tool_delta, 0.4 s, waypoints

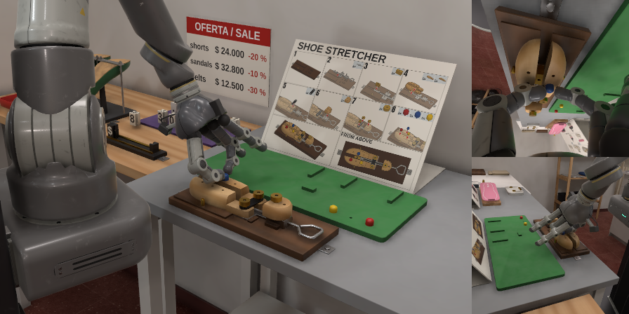R -18 484 1051, 43 88 -20, 50 -4 87, 12, tips 0 -19 158, 30 124 157, 0 17 160, -30 122 159. Camera 547, 0 39 92, 100 -1 0

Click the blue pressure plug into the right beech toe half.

R500500500500500500488t500503499i500498501m500495499r500501498
